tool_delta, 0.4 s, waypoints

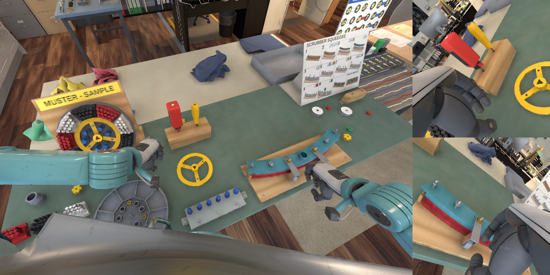R 324 522 182, 0 100 0, -4 0 100, 13, tips 17 27 106, 17 67 108, 7 44 74. L -165 505 257, 0 100 4, -15 4 -99, 20, tips 15 -29 124, 23 -64 125, 6 -64 126. Base. Camera 651, 0 82 58, 100 0 0

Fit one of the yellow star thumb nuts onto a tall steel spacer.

R500500500500500500501t500500500i500500500m500500499 L354533488499499469499t500501500i500500500 B500500500
